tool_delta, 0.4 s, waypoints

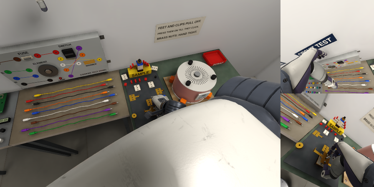R 81 682 290, -5 100 -4, -27 3 96, 23, tips 16 21 107, 17 73 108, 6 45 62, -10 43 56, -22 42 51. L -292 199 429, 0 100 0, 56 0 -83, 96, tips 15 12 123, 21 -106 124, 4 -106 125, -13 -107 122, -28 -104 102. Base. Head -34 60. Camera 1520, 0 87 50, 100 0 0

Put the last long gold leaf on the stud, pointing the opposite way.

R499500510500500500485t500515495i502486494m500500500r500500500l501499501 L500500500 B500500500 E499499
